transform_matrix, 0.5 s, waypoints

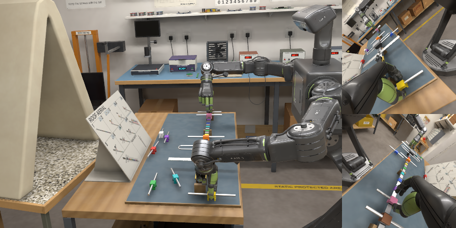R 471 -402 102, 1 1 -100, -1 100 1, 29, tips 15 25 125, 23 69 125, 6 68 125, -10 40 61, -22 40 55. L 432 343 39, -1 0 -100, 3 100 0, 32, tips 15 -23 124, 23 -70 125, 6 -70 125, -10 -40 66, -21 -39 60. Base. Camera 378 1431 683, 15 -94 -31, -99 -14 -5
right matrix: -1.000 -0.010 0.005 0.471 -0.010 1.000 0.007 -0.402 -0.005 0.007 -1.000 0.102; gripper: 0.029; thumb: 0.015 0.025 0.125; index: 0.023 0.069 0.125; middle: 0.006 0.068 0.125; ring: -0.010 0.040 0.061; little: -0.022 0.040 0.055
left matrix: -1.000 0.026 -0.006 0.432 0.026 1.000 0.001 0.343 0.006 0.001 -1.000 0.039; gripper: 0.032; thumb: 0.015 -0.023 0.124; index: 0.023 -0.070 0.125; middle: 0.006 -0.070 0.125; ring: -0.010 -0.040 0.066; little: -0.021 -0.039 0.060
base: 0.000 0.000 0.000

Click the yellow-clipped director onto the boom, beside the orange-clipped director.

right matrix: -1.000 -0.011 0.004 0.472 -0.011 1.000 0.007 -0.401 -0.004 0.007 -1.000 0.104; index: 0.023 0.068 0.125; ring: -0.010 0.040 0.065; little: -0.021 0.039 0.059
left matrix: -1.000 0.025 -0.006 0.432 0.025 1.000 0.000 0.343 0.006 0.000 -1.000 0.039; little: -0.021 -0.039 0.059
